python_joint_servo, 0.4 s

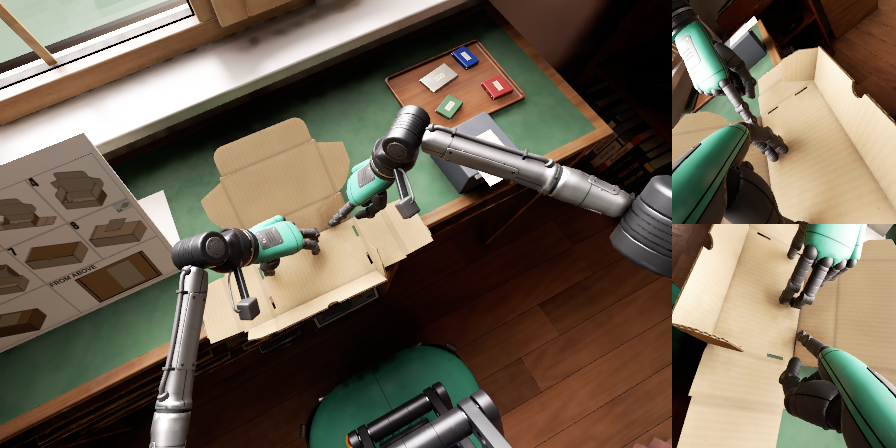R joints 48 31 -58 78 60 -74 -30, 485 -139 816, -17 -35 -92, 36 85 -38, 0, tips 32 83 87, 31 144 96, 5 40 64, -10 37 59, -21 38 54. L joints 34 20 -39 73 67 -70 -64, 480 59 796, 0 -1 -100, -8 100 -1, 77, tips 14 0 124, 23 -92 125, 6 -90 124, -10 -41 64, -22 -39 59. Torso joints 326. Base. Camera 256 43 1476, 34 -12 -93, -45 -89 -5
right.servo_j([0.834, 0.534, -1.017, 1.366, 1.053, -1.297, -0.520])
right.gripper.move(0.000)
right.move_thumb(0.032, 0.083, 0.087)
right.move_index(0.031, 0.144, 0.096)
right.move_middle(0.005, 0.040, 0.064)
right.move_ring(-0.010, 0.037, 0.059)
right.move_little(-0.021, 0.038, 0.054)
left.servo_j([0.600, 0.356, -0.688, 1.279, 1.175, -1.217, -1.119])
left.gripper.move(0.077)
left.move_thumb(0.014, 0.000, 0.124)
left.move_index(0.023, -0.092, 0.125)
left.move_middle(0.006, -0.090, 0.124)
left.move_ring(-0.010, -0.041, 0.064)
left.move_little(-0.022, -0.039, 0.059)
torso.move(0.326)
base.move(0.000, 0.000, 0.000)

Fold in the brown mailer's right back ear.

right.servo_j([0.722, 0.756, -0.924, 1.560, 1.154, -1.207, -0.631])
right.move_index(0.020, 0.147, 0.091)
left.servo_j([0.598, 0.347, -0.694, 1.249, 1.173, -1.210, -1.134])
left.move_thumb(0.015, -0.001, 0.124)
left.move_index(0.024, -0.093, 0.125)
left.move_middle(0.006, -0.092, 0.125)
left.move_little(-0.021, -0.039, 0.058)
